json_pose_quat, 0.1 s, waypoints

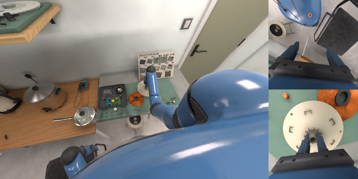R 516 -398 892, -1 0 -100, 45 89 -1, 26. L 221 248 861, 0 0 -100, -20 98 0, 94. Base. Camera 95 -33 1620, 51 -26 -82, -45 -89 0
{"right": {"position": [0.516, -0.398, 0.892], "rotation": [0.002, -0.230, -0.973, 0.002], "gripper": 0.026}, "left": {"position": [0.221, 0.248, 0.861], "rotation": [0.002, 0.100, -0.995, 0.001], "gripper": 0.094}, "base": [0.000, 0.000, 0.000]}

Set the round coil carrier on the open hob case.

{"right": {"position": [0.541, -0.322, 0.902], "rotation": [0.002, -0.156, -0.988, 0.002], "gripper": 0.000}, "left": {"rotation": [-0.002, 0.097, -0.995, -0.001]}}
